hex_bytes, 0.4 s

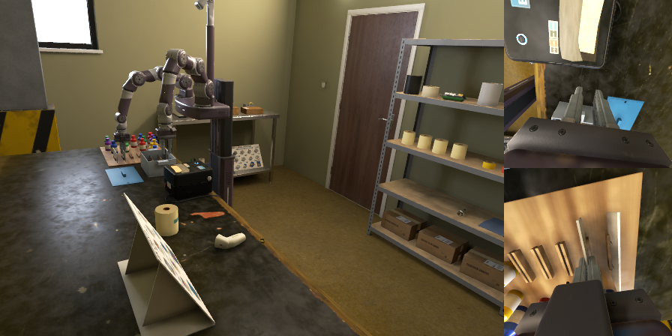R -822 684 2143, -1 100 0, -87 -1 -49, 6. L -432 541 1730, 0 100 0, -88 0 -48, 22. Base. Camera 1622, 2 33 94, 100 -5 0

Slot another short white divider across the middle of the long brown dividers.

80A8017A0800800800FFF800800800800800800C35800800800
